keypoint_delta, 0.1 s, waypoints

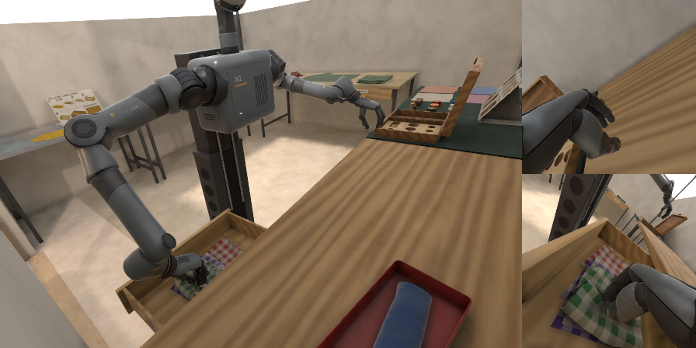R -285 659 567, 4 100 4, 68 -5 73, 0, tips 17 42 122, 24 57 124, 6 55 124, -13 52 121. L 464 416 1145, 18 98 -11, -87 21 44, 28, tips 17 -25 124, 26 -69 125, 6 -69 125, -15 -69 121. Base. Camera 1379, -5 47 88, 99 11 0

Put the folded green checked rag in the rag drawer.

R497485497t502514494i499489496m500495498r500500500 L500500500496501501503499497t500500500i500500500m500500500r500500500
